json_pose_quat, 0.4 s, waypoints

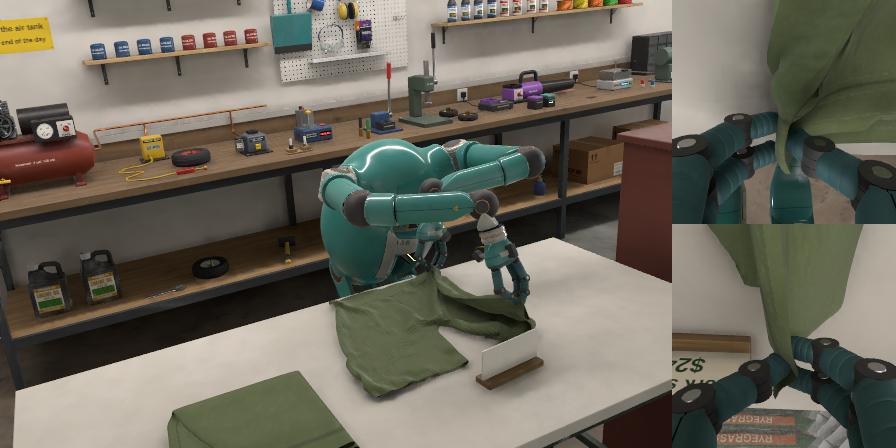R 712 -140 106, 37 8 -92, -14 99 3, 0, tips 0 -4 141, 12 7 145, -12 7 144. L 305 -68 34, -1 -7 -100, -9 -99 7, 1, tips 0 8 142, 12 -10 145, -12 -9 145. Base. Camera 1638 -1121 781, -82 46 -33, 51 85 -8
{"right": {"position": [0.712, -0.140, 0.106], "rotation": [0.192, -0.068, 0.979, 0.029], "gripper": 0.000, "thumb": [0.000, -0.004, 0.141], "index": [0.012, 0.007, 0.145], "middle": [-0.012, 0.007, 0.144]}, "left": {"position": [0.305, -0.068, 0.034], "rotation": [0.034, 0.998, -0.043, -0.002], "gripper": 0.001, "thumb": [0.000, 0.008, 0.142], "index": [0.012, -0.010, 0.145], "middle": [-0.012, -0.009, 0.145]}, "base": [0.000, 0.000, 0.000]}

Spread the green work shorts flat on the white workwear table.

{"right": {"position": [0.709, -0.127, 0.157], "rotation": [0.239, -0.048, 0.969, 0.036], "thumb": [0.000, 0.016, 0.129], "index": [0.012, -0.011, 0.135], "middle": [-0.012, -0.011, 0.135]}, "left": {"position": [0.307, -0.072, 0.052], "rotation": [0.049, 0.998, -0.043, -0.004], "gripper": 0.000, "thumb": [0.000, -0.014, 0.129], "index": [0.012, 0.010, 0.136], "middle": [-0.012, 0.011, 0.135]}}
